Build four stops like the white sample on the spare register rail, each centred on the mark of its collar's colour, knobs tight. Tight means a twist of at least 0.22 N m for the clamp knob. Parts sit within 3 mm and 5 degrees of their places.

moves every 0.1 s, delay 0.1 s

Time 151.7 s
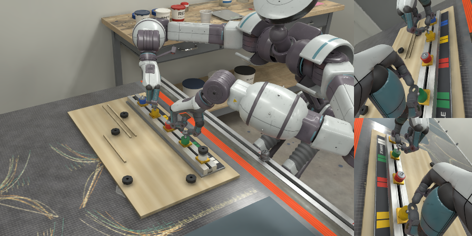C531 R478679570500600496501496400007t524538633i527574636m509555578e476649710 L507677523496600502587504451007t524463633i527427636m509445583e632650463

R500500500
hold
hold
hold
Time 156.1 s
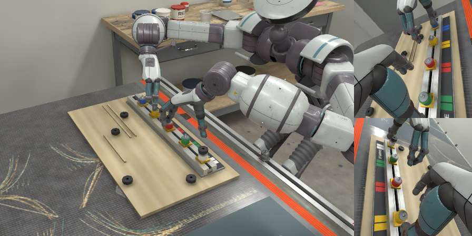C531 R479673570501600496502496400069t525508653i527616655m507580642e476646709 L507671523496600502587504451119t522514652i534371654m509370655e631647463

Rt497486498
Rt497493498i504503499m501512499
Rt498497499
Rm500502500
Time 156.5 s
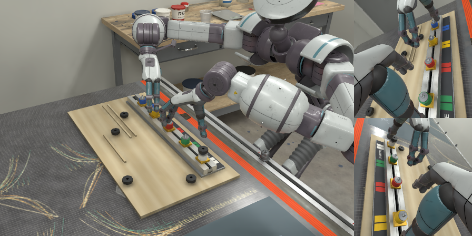C531 R479673570501600496502496400119t522487652i533627655m509629654e476646709 L507671523496600502587504451119t522514652i534371654m509370655e631647463

hold
R497499501500498500500t500508501i500501499m500496500 L500495499500499500500t500492502i500504501m500503500
R492498503500495500500t500511501i500497499m500492500 L500483497500496500500t500489502i500507501m500506500
R486497505500492500500t500511501i500495499m500490500 L501473492500488500500t500487501i500509500m500509500
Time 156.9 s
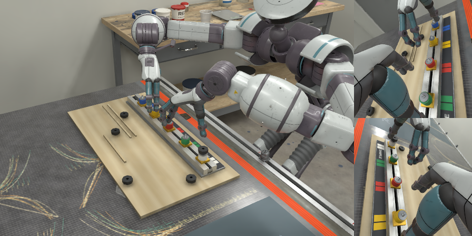C531 R478672570501600496504496400113t522491653i533622656m509628654e476646709 L507669522496600502588504452116t522509653i534376655m509372655e631646463

R483498506500490500500t500509500i500494498m500489500 L502470484500475500500t499489500i500506499m500510500e510479499
R480499507501488500500t499509500i501493499m500489500 L503474477500465500500t499491500m500511500
R477501508501486500500t499510500i501491500m500489500 L504480473500458500500t500491500i500504499m500511500
R474503508500485500500t500511500i500490500m500490500 L504488471500455500500t500490500i500507500m500511500
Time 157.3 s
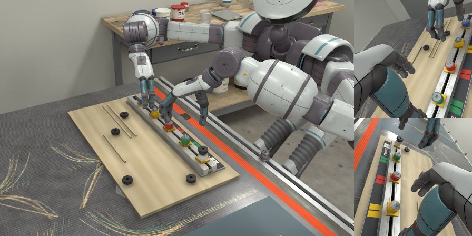C531 R470672573501600496519496402089t521504653i534614654m509613654e476648708 L508658515496600501599504489090t521495654i533385655m509385655e634639463

R472506508500484500500t500511500i500490500m500490500 L504495470499454500500t500491500i500509500m500510500e496485502
R472508509501484500500t500510500i500490500m500489500 L503501470499453499500t500491500i500510500m500510500e489486502
R473510509501484500500t500510500i500489500m500489500 L503505470499453499500t500492500i500510500m500511500e482488503
R475513508501485500500t500509500i500489500m500489500 L503511470498454499500t500492500i500510500m500511500e477494503
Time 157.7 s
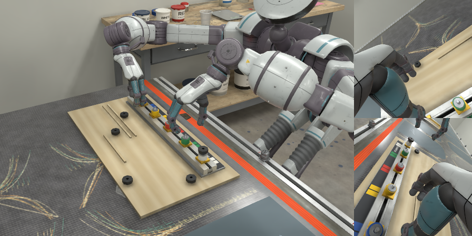C531 R459674577502600496541496409062t521517653i534600655m509599654e475651705 L509656502496600499584503554066t521483654i533396655m509399655e634634463

R477516507501486500500t500509500i500489500m500490500 L503516471498455499500t500492500i500510500m500511500e474496504
R481520507501489500500t500502500i500495500m500495500 L503524472498457499500t500492500i500510500m500505500e472499505
R485518505501492501500t500502500i500496500m500497500 L502529474499460499500t500498500i500506500m500504500e477492505
R490518503501494501500t500499500i500499500m501500500e499503495 L503537478499465498500t500497500i500505500e480485506
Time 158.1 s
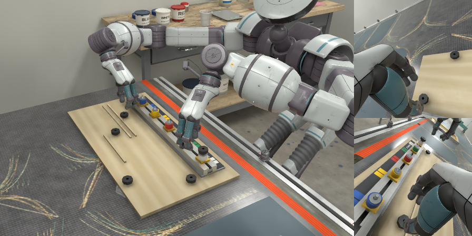C531 R450681580503600497558496418043t521525653i534589655m509589654e474654700 L511663490497600497536503593044t521474654i533409655m509410655e624632465

R494516502501496500500t500504500i500498500m500498500e499505496 L503542482499472498500t500497499i500503499m500504499e484480506
R496513501500498500500t500502500m500499500 L502544487499481499500t500499500m500501500e489482506
Rt500503500 L501538493499489499500t500499500e492490504
Rt500501500 L501526497e495499501
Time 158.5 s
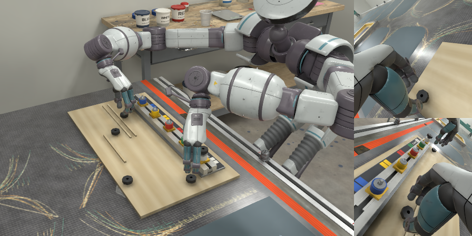C531 R447687581503600497562496422039t521527653i534587654m509587654e474656698 L511680483499600497501503600039t521472653i533413654m509413654e618626467

Ri500501500
L500503499
hold
hold
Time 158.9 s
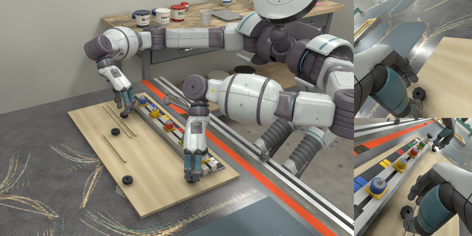C531 R448687581503600498562496421039t521528653i534588655m509587654e474656698 L512685483500600496499504600039t521472654i533413654m509412655e617626467

hold
R500508500 L500506501
R500514500t500502500i500499500m500499500 L500513501t500497500m500502500
R500516500t500505500i500495500m500495500 L500516500t500494500i500503501m500505500
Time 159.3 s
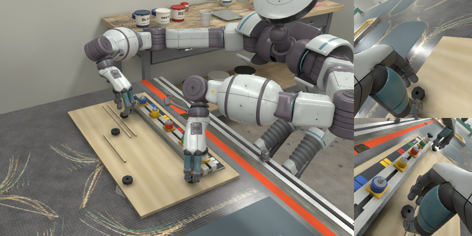C531 R448689581503600498562496421039t521528653i534588655m509587654e474657698 L512687483500600496499504600039t521472654i533413654m509412655e617626467

R500512500t500505500 L499513500t500494500m500505500
R500508500t500505500i500495500m500495500 L500508500t500495500i500504500m500506500
Rt500505500i500495500m500495500 Lt500495500i500506500m500505500
Ri500495500m500495500 Lt500495500i500506500m500506500
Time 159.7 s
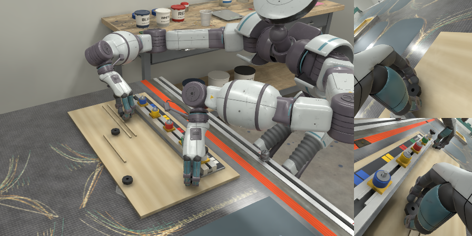C531 R447693581503600498562496421028t521533653i534582655m509582654e474659698 L511691483500600496499504600028t522465654i533417655m509419655e616629467

Rt500501500i500499500m500499500 Lt500498499i500501499m500501499
Rt501505498i499499499m500499499 Lt500494498i500502499m500502498
Rt501509498i499498499m500498499 Lt500490497i499503499m500503498
Rt501510498i499497499m500497499
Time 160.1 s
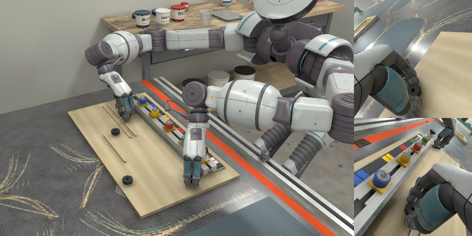C531 R447693581503600498562496421026t521534653i534581654m509580654e474659698 L511691483500600497499503600026t522465653i534418655m509420654e617629467

R500501500i500496499 Li499504499m500504499
Rm500496499
hold
R500499499 L500499499
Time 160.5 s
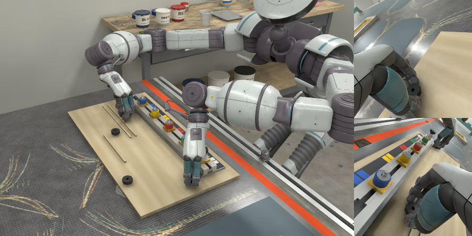C531 R447693581503600498562496421025t521535653i534581654m509580654e474659698 L511691483500600497499503600025t522464653i533418655m509420654e617629467

R501489499500499500500 L500488500499499500500e500491501
R504476499e499495498 L499474503499498500500e497483503
R514464496500496500500e497485494 L498461514500494500500e489466509
R525462493500493500500e496482491 L499458524500488500500e481453516
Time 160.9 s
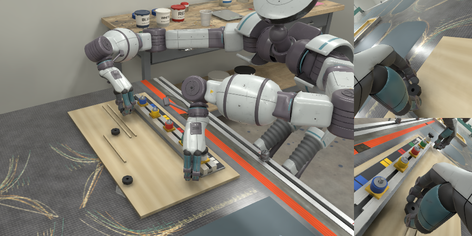C531 R449687580503600498563496422025t521535653i534581654m509580655e474658698 L511685484500600496497504600025t521464653i533418655m509420655e616625467

R536464489500490500500 L496460535500483500500e471446523
R543475487500488500500 L496470543500479499500e463454527
R546485485500487500500 L494479548500477499500e458458532
R545492485500487499500 L494487550500476499500e458461535
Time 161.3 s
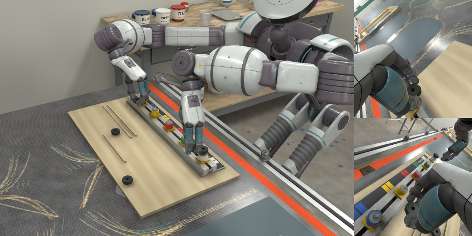C531 R464674576502600498574497433024t521535653i534581654m509580655e472652694 L510670500500600496472504596025t521464653i533418655m509420655e606606476

R538499487501489499500 L495494550500475499500e459465537
R528503491500492499500 L496501548500476499500e462468538
R515503495500496499500 L496508538501481499500e469481530
R505501499 L497512526501487499500
